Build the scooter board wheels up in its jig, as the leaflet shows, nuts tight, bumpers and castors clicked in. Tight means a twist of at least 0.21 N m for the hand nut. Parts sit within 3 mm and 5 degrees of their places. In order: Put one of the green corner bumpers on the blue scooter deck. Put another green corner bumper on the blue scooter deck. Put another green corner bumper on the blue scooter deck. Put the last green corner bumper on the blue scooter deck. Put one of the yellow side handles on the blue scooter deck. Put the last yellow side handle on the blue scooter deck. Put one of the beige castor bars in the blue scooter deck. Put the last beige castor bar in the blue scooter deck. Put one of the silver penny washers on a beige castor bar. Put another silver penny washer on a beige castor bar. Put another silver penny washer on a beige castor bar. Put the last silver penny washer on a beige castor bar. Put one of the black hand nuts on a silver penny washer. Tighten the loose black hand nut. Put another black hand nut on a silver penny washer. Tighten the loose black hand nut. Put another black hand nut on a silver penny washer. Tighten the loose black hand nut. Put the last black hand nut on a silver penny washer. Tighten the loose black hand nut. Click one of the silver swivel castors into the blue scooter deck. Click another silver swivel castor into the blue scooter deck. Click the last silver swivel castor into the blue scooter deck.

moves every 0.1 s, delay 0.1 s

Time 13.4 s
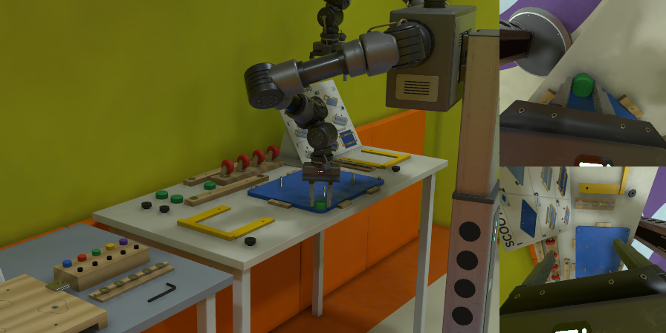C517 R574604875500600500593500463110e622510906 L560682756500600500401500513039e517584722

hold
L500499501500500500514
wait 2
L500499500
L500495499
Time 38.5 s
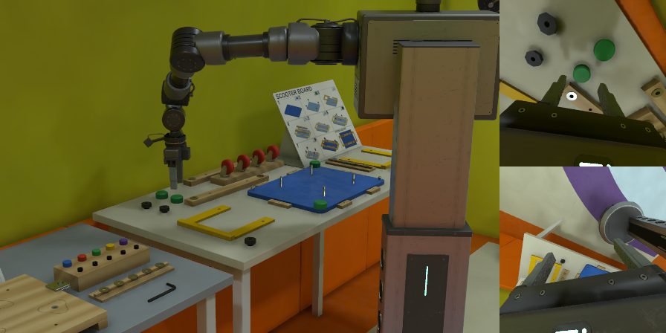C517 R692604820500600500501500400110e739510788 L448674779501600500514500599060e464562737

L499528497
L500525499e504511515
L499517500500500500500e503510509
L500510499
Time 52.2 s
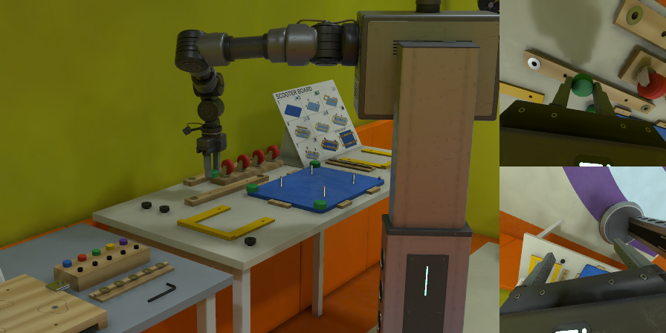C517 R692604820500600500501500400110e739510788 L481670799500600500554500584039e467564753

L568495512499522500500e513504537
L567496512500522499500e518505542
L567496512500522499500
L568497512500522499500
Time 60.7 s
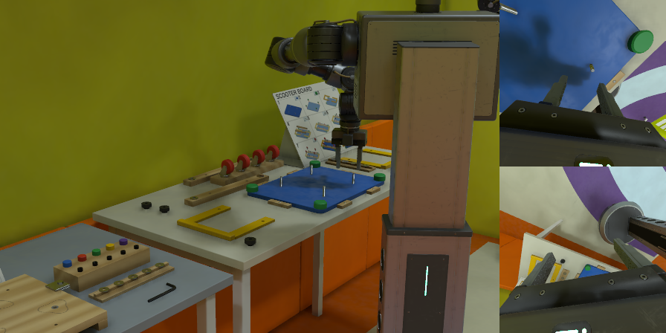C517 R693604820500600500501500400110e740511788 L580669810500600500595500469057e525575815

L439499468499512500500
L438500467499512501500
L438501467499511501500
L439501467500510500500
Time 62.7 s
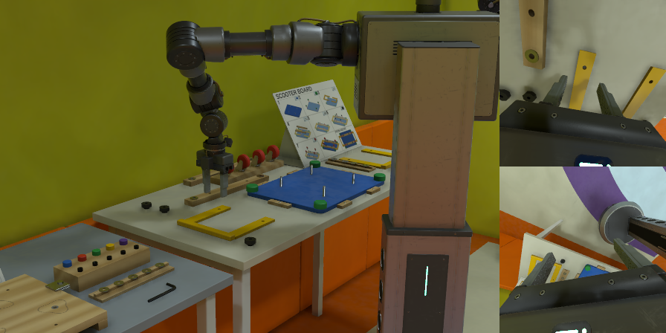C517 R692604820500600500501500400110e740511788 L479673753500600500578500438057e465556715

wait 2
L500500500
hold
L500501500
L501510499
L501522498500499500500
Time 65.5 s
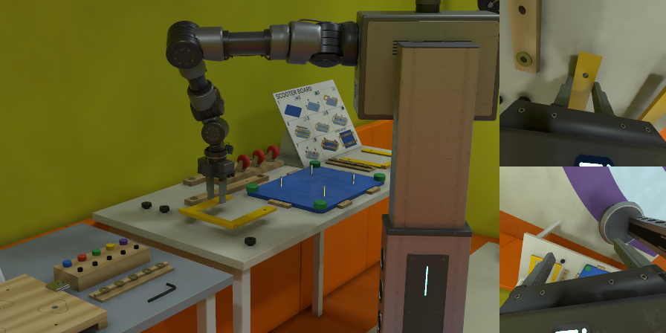C517 R692604820500600500501500400110e739511788 L483674756500600500579500439036e464556721

L549478542
L553485545
L554490547
L555492546
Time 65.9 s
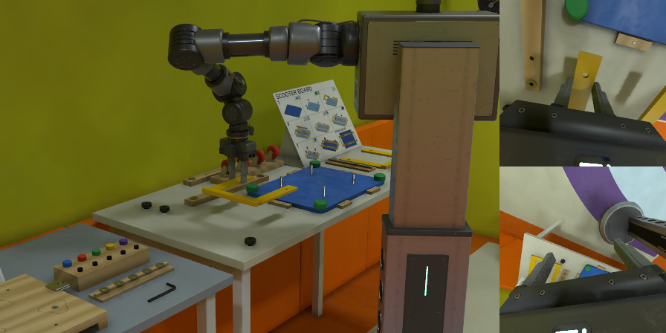C517 R692604820500600500501500400110e740511788 L502665772500600500579500439036e465563741

L553496544
L551499542e527516572
L545504537e529513563
L537508531
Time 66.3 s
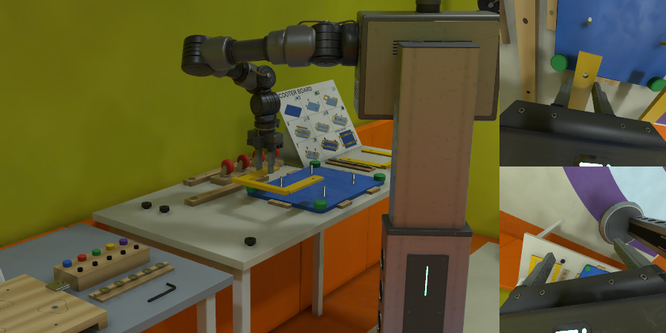C517 R692604820500600500501500400110e739511788 L520664788500600500579500439036e471569762

L525513521
L515514512
L506512504
L502507500
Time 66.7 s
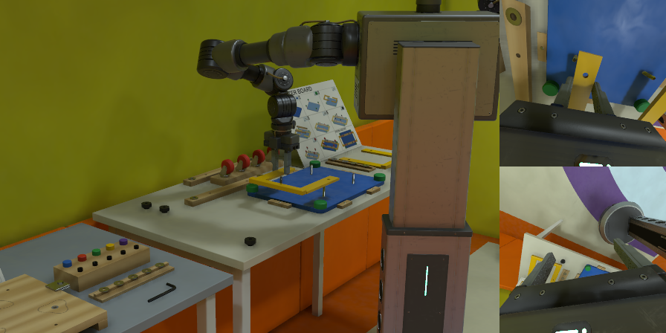C517 R693604820500600500501500400110e739511788 L531669798500600500579500439036e480575778

L500503500
hold
hold
hold
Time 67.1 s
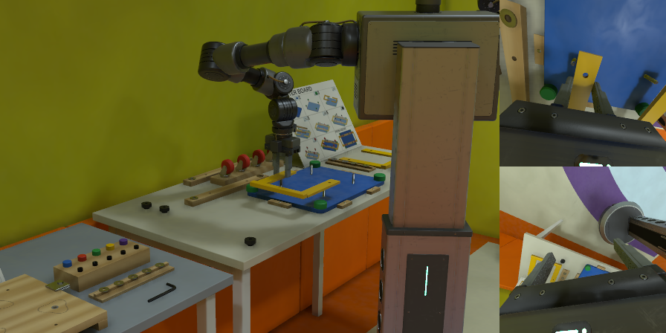C517 R692604820500600500501500400110e740511788 L531671798500600501579501439036e480575778

hold
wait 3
L499500502
L497500504
L496500505499499500500
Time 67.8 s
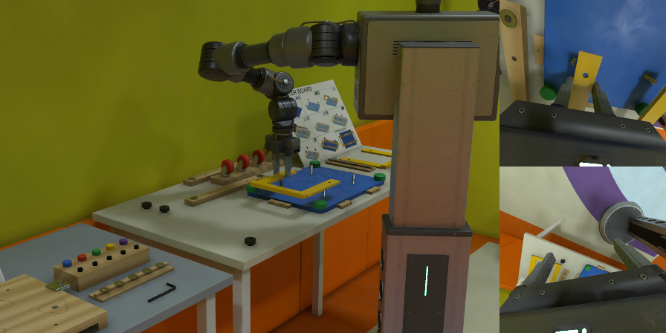C517 R693604820500600500501500400110e740511788 L531671799500600500579500439036e480575778

L496500505
L497501505
L497501505
L497501505
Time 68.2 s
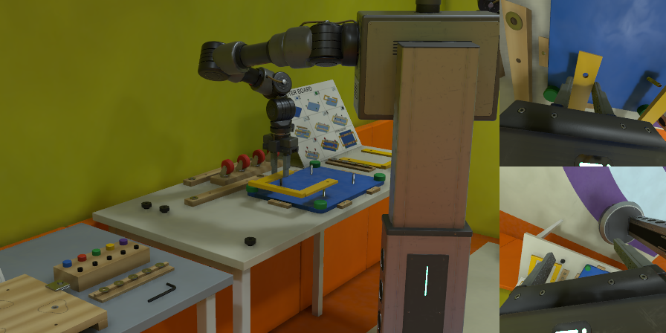C517 R692604820500600500501500400110e740511788 L530671801500600500580500439036e480575778

L497500505
L497500504
L497501504
L497503504
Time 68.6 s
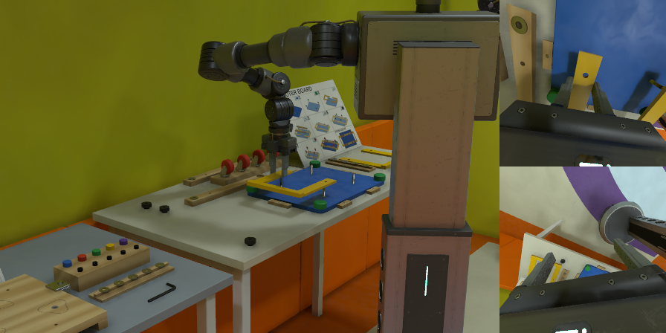C517 R692604820500600500501500400110e740511788 L528672803500600500580500439036e480575778

L498504502
L500505500
L500506499
L500506500
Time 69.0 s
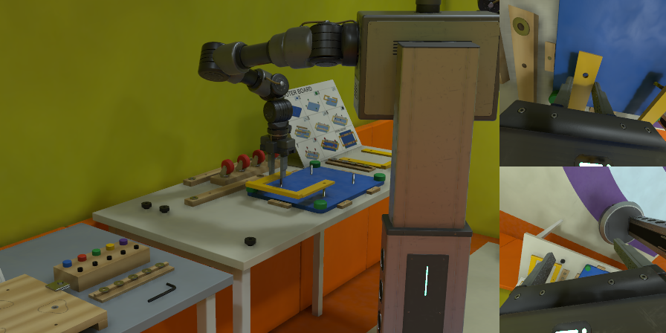C517 R692604820500600500501500400110e740511788 L528674804500600500580500439036e481576778

L500505500
L501505500
L500506499
L500506499
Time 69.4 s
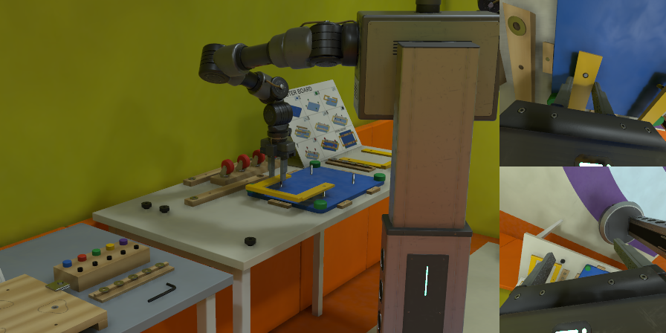C517 R692604820500600500501500400110e740511788 L528676804500600500579500439036e481577778

L500505499
L501505500
L500505500
L500506500
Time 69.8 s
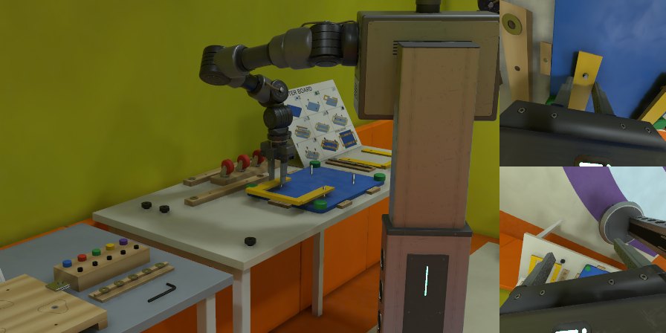C517 R692604820500600500501500400110e740511788 L528679804500600500580500439036e481579778

L500506500
L501506500
L500505499
L500505499
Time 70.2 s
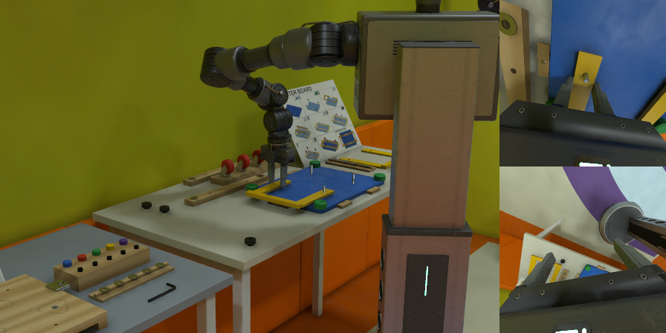C517 R692604820500600500501500400110e740511788 L527681804500600500579500439036e482580779

L500503500
hold
L500500500
hold
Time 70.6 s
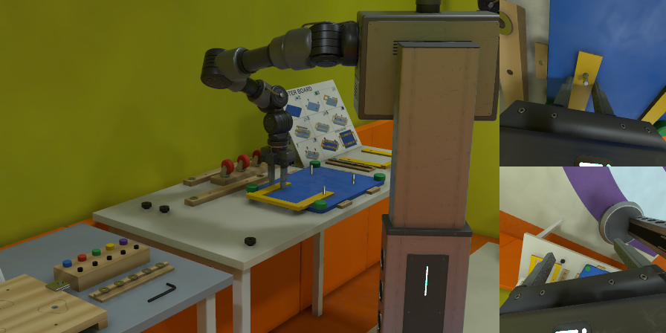C517 R693604820500600500501500400110e740511788 L527683804500600500580500439036e482581779

hold
L500500500500499500514
hold
hold
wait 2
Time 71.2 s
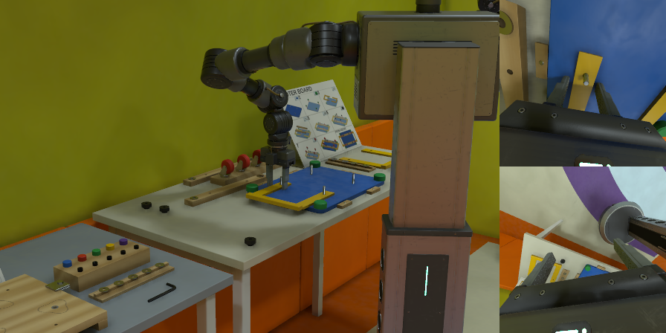C517 R693604820500600500501500400110e740511788 L527683804500600500580500440050e482581779

hold
L500497499
L500490499
L500480500
L500469501
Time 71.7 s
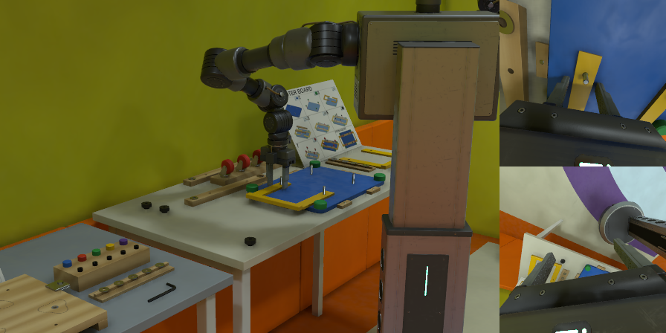C517 R692604820500600500501500400110e740511788 L527680804500600500580500440050e481579778

L498460502500499500500
L495452504500498500500
L489450508500498500500e490470493
L481455514500498500500e491467493
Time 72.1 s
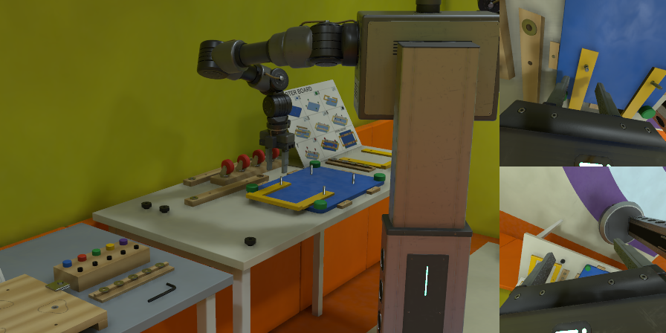C517 R693604820500600500501500400110e740511788 L526664805500600500581500441050e478569776

L474466519499498500500e493473493
L472481521499498500500
L474493519
L482504513500499500500
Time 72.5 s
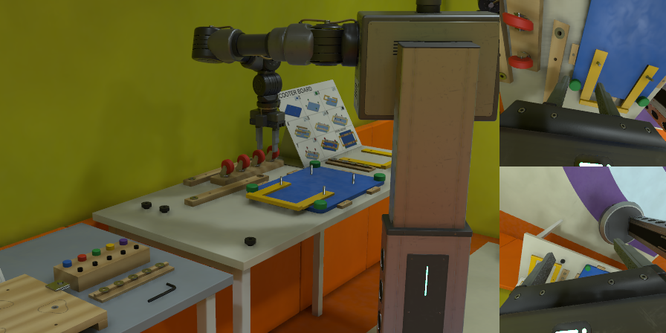C517 R693604820500600500501500400110e740511788 L516652812500600500583500444050e475562773

L490508508
L496507503
L499504501
hold
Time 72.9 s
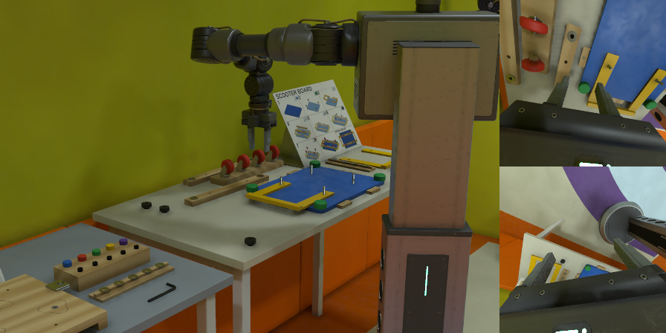C517 R692604820500600500501500400110e740511788 L512654815500600500583500444050e475563773

hold
hold
B500500501
B500500506
B500500514
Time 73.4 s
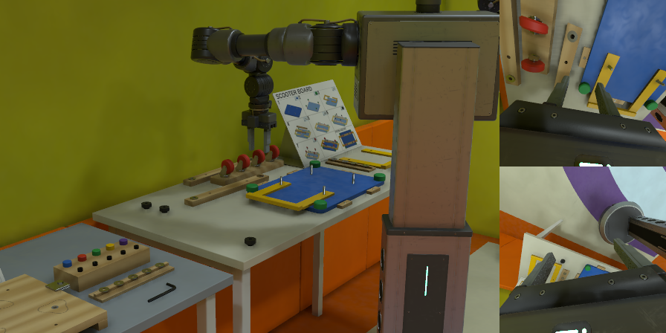C517 R692604820500600500501500400110e739511788 L512654815500600500583500444050e475563773

B500500524
R498500500 B500500532
L498500499 B500500540
B500500547
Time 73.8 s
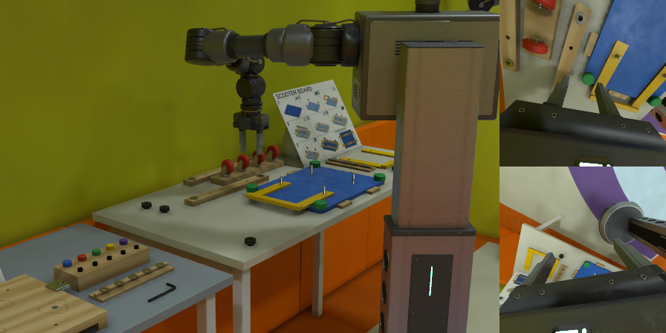C517 R683605825500600500509500400110e734511795 L504654806500600500587500451050e472563763

L499500499 B500500554
L500500499 B500500559
R500499500 B500500566
R499499500 B500500571
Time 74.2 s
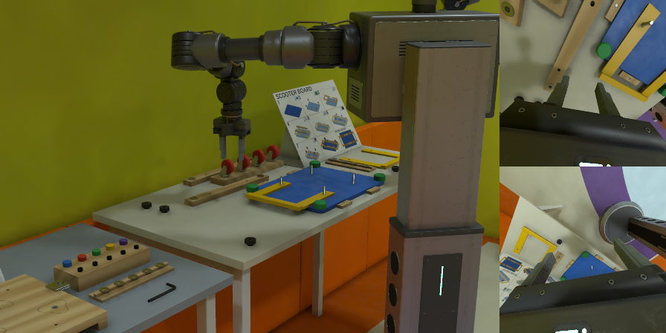C517 R660605835500600500528500404110e713511816 L487654781500600500595500468050e463563730

L499500499 B500500575
B500500578
L500500499 B500500582
B500500582
